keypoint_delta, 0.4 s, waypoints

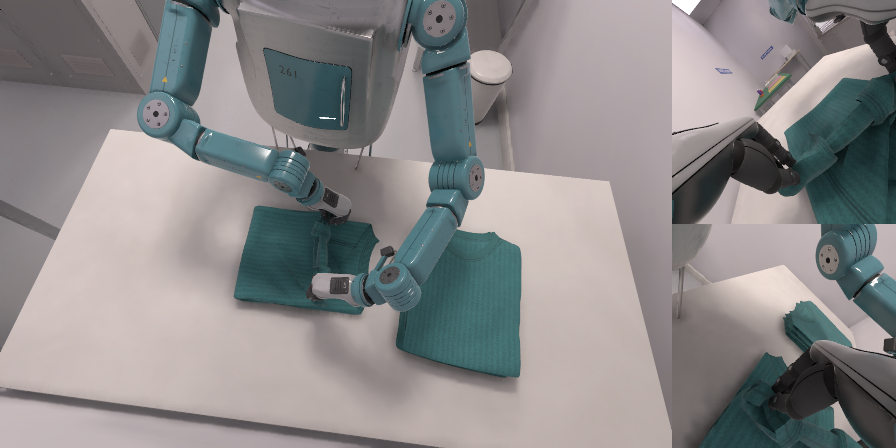R -2 760 348, -10 99 2, 97 11 -21, 0, tips 15 33 125, 21 47 125, 5 48 126. L -26 757 155, -24 97 1, 97 24 -7, 0, tips 15 -34 125, 22 -50 126, 2 -48 126. Base. Camera 860, 1 92 40, 100 -1 0

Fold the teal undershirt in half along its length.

R503502500500501500500501500t504533486i497481490m501489494 L503503499495498501504500500t503465484i496522489m503510494 B500500500
